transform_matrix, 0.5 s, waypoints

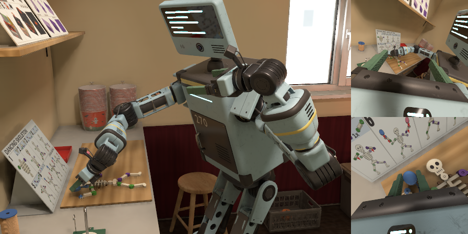R 628 -185 869, 53 -47 -71, -67 -74 -1, 35. L 335 336 1354, 30 -94 -16, -90 -33 27, 110. Base. Camera 868 1186 1528, -44 -86 -27, -89 46 -2
right matrix: 0.523 -0.671 0.525 0.628 -0.480 -0.742 -0.469 -0.185 0.704 -0.006 -0.710 0.869; gripper: 0.035
left matrix: 0.307 -0.903 0.299 0.335 -0.065 -0.333 -0.941 0.336 0.949 0.270 -0.161 1.354; gripper: 0.110
base: 0.000 0.000 0.000

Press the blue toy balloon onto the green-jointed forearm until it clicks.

right matrix: 0.492 -0.709 0.505 0.638 -0.509 -0.705 -0.493 -0.174 0.706 -0.015 -0.708 0.866; gripper: 0.000
left matrix: 0.306 -0.904 0.299 0.334 -0.064 -0.333 -0.941 0.336 0.950 0.269 -0.160 1.354
